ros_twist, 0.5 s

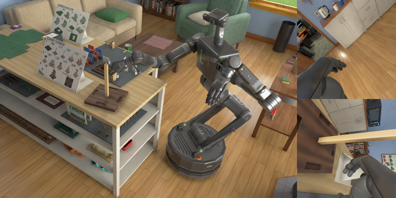R 703 -166 145, 20 -61 -77, 96 29 2, 47, tips 15 16 124, 24 78 125, 7 78 125, -10 40 66, -22 39 59. L 277 429 293, 0 0 -100, -86 -50 0, 96, tips 15 12 123, 21 -106 124, 4 -106 125, -13 -107 122, -28 -104 102. Base. Camera 1064 1453 1183, -29 -74 -60, -95 31 7

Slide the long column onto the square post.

right_twist: {linear: {x: -0.007, y: -0.049, z: 0.000}, angular: {x: 0.48, y: 0.08, z: -0.52}}
right_gripper: {position: 0.048}
right_thumb: {thumb_x: 0.000, thumb_y: 0.000, thumb_z: 0.000}
right_index: {index_x: 0.000, index_y: 0.000, index_z: 0.000}
right_middle: {middle_x: 0.000, middle_y: 0.000, middle_z: 0.000}
right_ring: {ring_x: 0.000, ring_y: 0.000, ring_z: 0.000}
right_little: {little_x: 0.000, little_y: 0.000, little_z: 0.000}
left_twist: {linear: {x: 0.000, y: 0.000, z: 0.000}, angular: {x: 0.00, y: 0.00, z: 0.00}}
left_gripper: {position: 0.096}
left_thumb: {thumb_x: 0.000, thumb_y: 0.000, thumb_z: 0.000}
left_index: {index_x: 0.000, index_y: 0.000, index_z: 0.000}
left_middle: {middle_x: 0.000, middle_y: 0.000, middle_z: 0.000}
left_ring: {ring_x: 0.000, ring_y: 0.000, ring_z: 0.000}
left_little: {little_x: 0.000, little_y: 0.000, little_z: 0.000}
cmd_vel: {linear: {x: 0.000, y: 0.000}, angular: {z: 0.000}}
